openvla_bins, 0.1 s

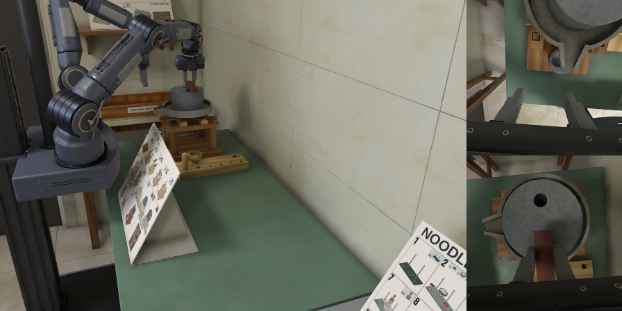R -184 -304 1654, -9 78 61, 94 -13 31, 25. L -384 -316 1694, 0 91 41, 34 38 -86, 60. Base. Camera 726, 1 -91 -41

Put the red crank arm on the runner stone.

128 130 128 128 128 128 0 128 128 128 128 128 128 138 128 128 128
